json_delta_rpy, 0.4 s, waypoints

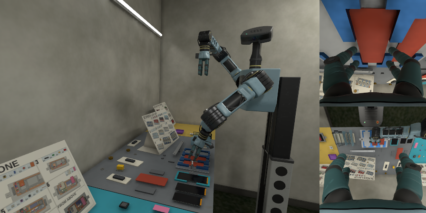R 347 29 573, 0 0 -100, 0 100 0, 112, tips 19 -66 131, 19 66 131, -19 66 131, -19 -66 131. L 382 54 34, 38 0 -92, 0 100 0, 68, tips 18 42 131, 19 -42 131, -19 -41 131, -19 41 131. Base. Camera 264 1170 521, 30 -94 -15, -95 -31 2

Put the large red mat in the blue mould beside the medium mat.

{"right": {"position": {"x": 0.0, "y": 0.1, "z": 0.0}}, "left": {"position": {"x": 6.2, "y": 13.1, "z": 51.7}, "rotation": {"roll": 0.2, "pitch": 0.4, "yaw": -0.5}, "grip": 0.71, "thumb": {"thumb_x": 0.0, "thumb_y": 6.0, "thumb_z": 0.0}, "index": {"index_x": 0.0, "index_y": -6.0, "index_z": 0.0}, "middle": {"middle_x": 0.0, "middle_y": -7.0, "middle_z": 0.0}, "ring": {"ring_x": 0.0, "ring_y": 7.0, "ring_z": 0.0}}}
